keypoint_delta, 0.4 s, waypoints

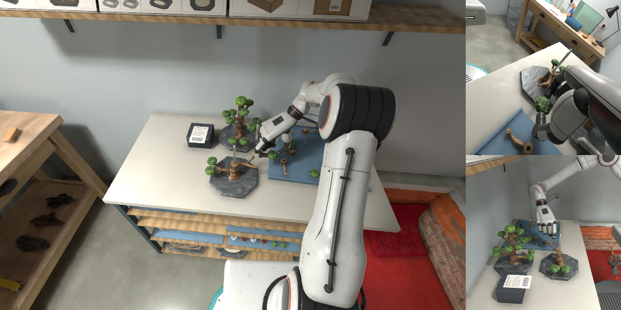R 166 674 572, 4 99 -11, -98 1 -19, 21, tips 24 37 154, 24 96 156, 9 64 89, -14 61 79, -31 59 72. Base. Camera 786, 0 76 65, 100 0 0

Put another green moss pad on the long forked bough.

R423476474487500500519499495t501508498i501494498m500500500r500500500l501500501 B500500500
